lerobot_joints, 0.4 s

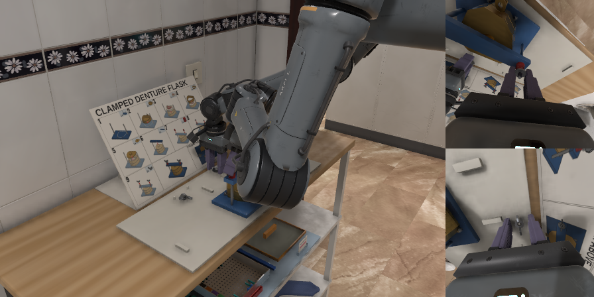R joints 30 -12 -15 37 8 -70 102, 540 -61 23, -1 0 -100, 100 0 -1, 35. L joints 7 19 -46 107 -32 -90 101, 375 75 138, 31 11 -94, -36 93 0, 21. Torso joints 663. Base. Camera -168 791 633, 56 -70 -44, -78 -62 -1
{"right_j1.pos": 30.1, "right_j2.pos": -12.3, "right_j3.pos": -15.3, "right_j4.pos": 37.5, "right_j5.pos": 7.6, "right_j6.pos": -70.0, "right_j7.pos": 102.4, "right_grip.pos": 37, "left_j1.pos": 6.6, "left_j2.pos": 18.6, "left_j3.pos": -45.6, "left_j4.pos": 106.5, "left_j5.pos": -32.5, "left_j6.pos": -90.1, "left_j7.pos": 100.7, "left_grip.pos": 23, "t1.pos": 663.3, "forward.pos": 0.0, "left.pos": 0.0, "turn_left.pos": 0.0}

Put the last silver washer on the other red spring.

{"right_j1.pos": 30.0, "right_j2.pos": -12.2, "right_j3.pos": -15.3, "right_j4.pos": 37.8, "right_j5.pos": 7.6, "right_j6.pos": -70.1, "right_j7.pos": 102.4, "right_grip.pos": 37, "left_j1.pos": 7.2, "left_j2.pos": 19.0, "left_j3.pos": -46.6, "left_j4.pos": 105.8, "left_j5.pos": -32.1, "left_j6.pos": -89.2, "left_j7.pos": 101.3, "left_grip.pos": 0, "t1.pos": 662.9, "forward.pos": -0.1, "left.pos": 0.1, "turn_left.pos": 0.0}
